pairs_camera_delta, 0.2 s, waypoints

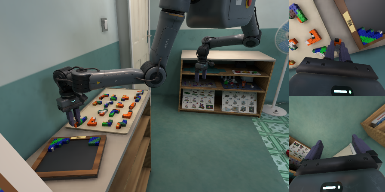R 430 -134 1391, 2 91 41, -72 30 -62, 94. L -308 113 800, 2 91 41, -67 32 -67, 19. Base. Camera 481, -2 -91 -40

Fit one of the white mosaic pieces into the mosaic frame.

R: position x=+0 y=+0 z=+0 | L: position x=-6 y=+23 z=-53 rotation rx=+0.5 ry=+16.9 rz=+7.5 grip=-10
